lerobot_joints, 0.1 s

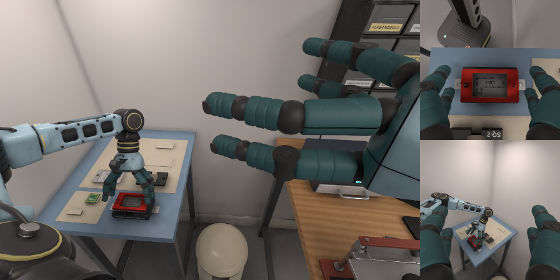R joints 71 20 -33 139 66 -66 119, 296 86 500, 26 96 -10, 96 -25 10, 112, tips 19 -66 131, 19 66 131, -19 66 131, -19 -66 131. L joints 42 86 -57 94 104 -101 -54, 304 440 69, -47 -25 -85, -47 88 0, 108, tips 19 62 131, 19 -62 131, -19 -62 131, -19 62 131. Torso joints 674. Base. Camera 125 47 582, 65 41 -64, 53 -85 0
{"right_j1.pos": 71.0, "right_j2.pos": 19.6, "right_j3.pos": -33.5, "right_j4.pos": 139.1, "right_j5.pos": 66.4, "right_j6.pos": -66.3, "right_j7.pos": 119.0, "right_grip.pos": 100, "right_thumb_x.pos": 18.6, "right_thumb_y.pos": -65.9, "right_thumb_z.pos": 131.2, "right_index_x.pos": 18.6, "right_index_y.pos": 65.7, "right_index_z.pos": 131.2, "right_middle_x.pos": -18.6, "right_middle_y.pos": 65.7, "right_middle_z.pos": 131.2, "right_ring_x.pos": -18.6, "right_ring_y.pos": -65.7, "right_ring_z.pos": 131.2, "left_j1.pos": 42.0, "left_j2.pos": 85.9, "left_j3.pos": -57.3, "left_j4.pos": 94.5, "left_j5.pos": 104.2, "left_j6.pos": -101.0, "left_j7.pos": -54.5, "left_grip.pos": 97, "left_thumb_x.pos": 18.6, "left_thumb_y.pos": 62.4, "left_thumb_z.pos": 131.1, "left_index_x.pos": 18.6, "left_index_y.pos": -62.0, "left_index_z.pos": 131.1, "left_middle_x.pos": -18.6, "left_middle_y.pos": -62.2, "left_middle_z.pos": 130.8, "left_ring_x.pos": -18.6, "left_ring_y.pos": 61.9, "left_ring_z.pos": 131.1, "t1.pos": 673.9, "forward.pos": 0.0, "left.pos": 0.0, "turn_left.pos": 0.0}

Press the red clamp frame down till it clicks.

{"right_j1.pos": 70.9, "right_j2.pos": 19.6, "right_j3.pos": -33.4, "right_j4.pos": 139.2, "right_j5.pos": 66.4, "right_j6.pos": -66.3, "right_j7.pos": 119.0, "right_grip.pos": 100, "right_thumb_x.pos": 18.6, "right_thumb_y.pos": -65.8, "right_thumb_z.pos": 131.2, "right_index_x.pos": 18.6, "right_index_y.pos": 65.7, "right_index_z.pos": 131.2, "right_middle_x.pos": -18.6, "right_middle_y.pos": 65.7, "right_middle_z.pos": 131.2, "right_ring_x.pos": -18.6, "right_ring_y.pos": -65.7, "right_ring_z.pos": 131.2, "left_j1.pos": 41.0, "left_j2.pos": 87.3, "left_j3.pos": -57.9, "left_j4.pos": 96.4, "left_j5.pos": 104.8, "left_j6.pos": -99.3, "left_j7.pos": -54.2, "left_grip.pos": 96, "left_thumb_x.pos": 18.6, "left_thumb_y.pos": 62.2, "left_thumb_z.pos": 130.6, "left_index_x.pos": 18.6, "left_index_y.pos": -62.1, "left_index_z.pos": 131.2, "left_middle_x.pos": -18.6, "left_middle_y.pos": -62.2, "left_middle_z.pos": 130.6, "left_ring_x.pos": -18.6, "left_ring_y.pos": 63.0, "left_ring_z.pos": 130.8, "t1.pos": 673.9, "forward.pos": -0.1, "left.pos": -0.1, "turn_left.pos": 0.0}
